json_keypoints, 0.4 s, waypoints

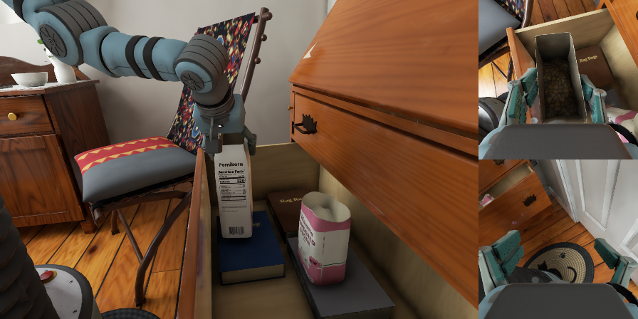R 325 -231 211, 72 49 -50, 33 -87 -37, 120. L 352 518 248, -30 56 -78, 88 48 1, 73. Camera 699 124 431, -60 71 -37, 78 62 -6
{"right": {"points": [238.8, -289.5, 271.0, 301.6, -170.3, 237.0, 348.3, -291.8, 185.6]}, "left": {"points": [387.4, 451.1, 341.3, 392.9, 540.3, 248.6, 311.0, 495.6, 247.7]}}

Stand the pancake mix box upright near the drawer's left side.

{"right": {"points": [238.6, -289.9, 270.9, 301.4, -170.7, 237.0, 348.1, -292.2, 185.4]}, "left": {"points": [326.0, 474.2, 344.6, 367.5, 551.1, 252.1, 282.8, 549.1, 251.3]}}
